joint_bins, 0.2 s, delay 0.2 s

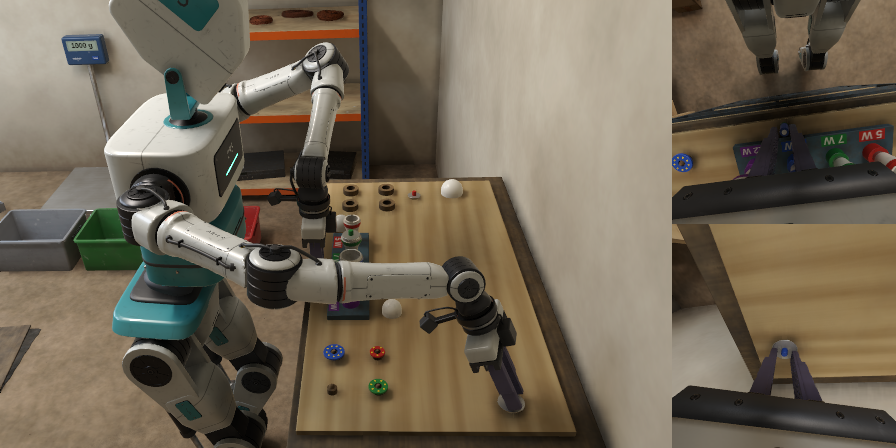R joints 89 35 -97 48 -97 62 -152, 715 -375 37, 40 -8 -91, 20 98 0, 25. L joints 115 -2 -113 104 -68 63 -81, 329 -58 50, 0 0 -100, -7 100 0, 22. Torso joints 349. Base. Camera 518 -1183 900, -11 84 -53, 99 10 -4

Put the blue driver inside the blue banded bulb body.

128 128 128 128 128 128 128 50 131 130 131 128 131 132 127 26 128 128 128 128
